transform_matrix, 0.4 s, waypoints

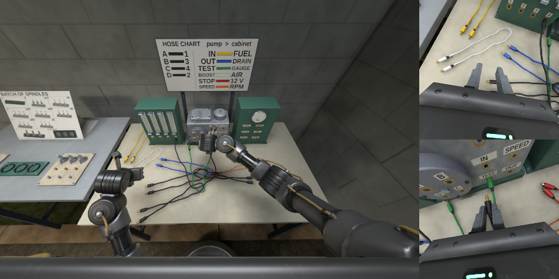R 639 -4 90, 58 -5 -82, -7 -100 1, 13. L 453 342 139, 61 17 -77, 17 -98 -8, 31. Base. Head 0 48. Camera 129 0 718, 67 0 -74, 0 -100 0
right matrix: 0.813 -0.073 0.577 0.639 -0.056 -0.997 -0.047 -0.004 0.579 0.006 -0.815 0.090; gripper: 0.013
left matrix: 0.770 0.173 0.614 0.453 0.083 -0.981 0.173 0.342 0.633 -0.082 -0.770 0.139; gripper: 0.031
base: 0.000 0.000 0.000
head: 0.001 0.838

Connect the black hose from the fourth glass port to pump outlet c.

right matrix: 0.815 0.005 0.579 0.642 0.003 -1.000 0.004 0.052 0.579 -0.002 -0.815 0.084; gripper: 0.000
left matrix: 0.770 0.173 0.614 0.453 0.083 -0.982 0.172 0.342 0.633 -0.082 -0.770 0.139
